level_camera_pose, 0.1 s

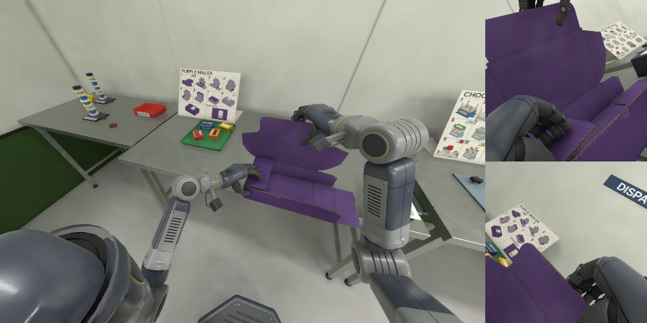R 171 264 419, -16 83 54, -24 -56 79, 53, tips 15 13 124, 21 81 125, 4 81 125, -13 81 122, -28 83 109. L 36 461 374, 58 80 19, -61 57 -55, 55, tips 16 -13 124, 21 -83 126, 4 -83 125, -13 -81 122, -28 -80 109. Base. Head 17 43. Camera 1336, 0 68 73, 100 0 0
R543566355484583554476444579053t500500500i500500500m500500500r500500500l500500500 L509615343558580519439557445055t500500500i500500500m500500500r500500500l500500500 B500500500 E500500

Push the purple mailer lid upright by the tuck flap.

R542566355484583554476444579052i500498500 L509616344557580518438556445054t499499500m500502500r500501500
